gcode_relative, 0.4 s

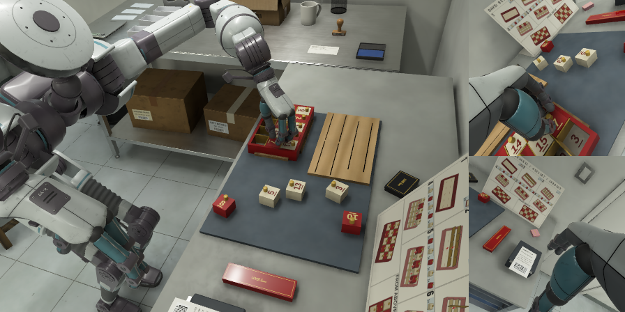R 591 -416 282, -1 0 -100, 100 0 -1, 119, tips 21 -14 152, 30 130 154, 6 130 155. L 690 212 69, -2 -2 -100, -88 47 0, 15, tips 21 -40 154, 34 -76 154, 9 -76 154. Base. Camera 957 -644 765, -33 69 -65, 93 36 -9

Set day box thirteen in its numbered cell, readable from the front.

T2 G91 G1 X17.8 Y-34.0 Z21.1 A-0.1 B-0.1 C-11.9 S14.6
